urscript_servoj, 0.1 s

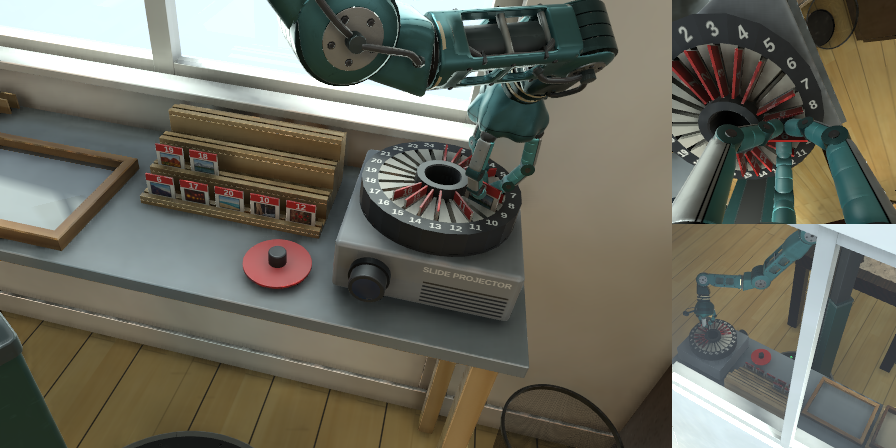R joints 29 29 62 40 -91 92, 512 -157 169, -2 1 -100, -50 -87 0, 6, tips 0 -10 151, 9 5 151, -12 7 152. Torso joints 838. Base. Camera -99 -412 591, 59 50 -63, 69 -72 7
servoj([0.5036, 0.5025, 1.0846, 0.6978, -1.5856, 1.6084])
rq_move(244)
set_thumb([0.000, -0.010, 0.151])
set_index([0.009, 0.005, 0.151])
set_middle([-0.012, 0.007, 0.152])
set_torso([0.838])
set_base([0.000, 0.000, 0.0000])

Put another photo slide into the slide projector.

rq_move(217)
set_thumb([0.000, -0.018, 0.152])
set_index([0.016, 0.009, 0.153])
set_middle([-0.018, 0.010, 0.152])
set_base([0.000, 0.000, -0.0003])
